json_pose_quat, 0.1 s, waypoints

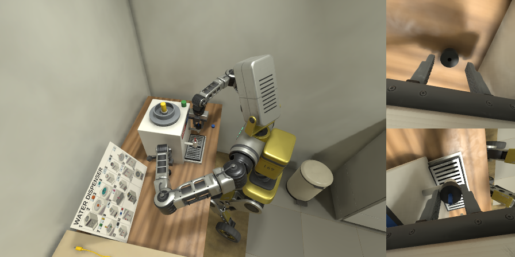R 388 -71 181, 0 -1 -100, -96 -28 0, 39. L 433 228 46, 0 0 -100, 34 -94 0, 60. Base. Camera 7 610 1066, 34 -55 -76, -86 -51 -1
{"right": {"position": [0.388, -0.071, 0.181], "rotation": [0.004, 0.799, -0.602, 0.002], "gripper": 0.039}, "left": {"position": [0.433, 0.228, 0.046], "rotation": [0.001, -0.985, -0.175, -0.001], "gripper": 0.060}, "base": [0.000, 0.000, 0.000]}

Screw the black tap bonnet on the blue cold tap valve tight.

{"right": {"rotation": [0.005, 0.776, -0.631, 0.000], "gripper": 0.028}, "left": {"position": [0.433, 0.229, 0.046]}}
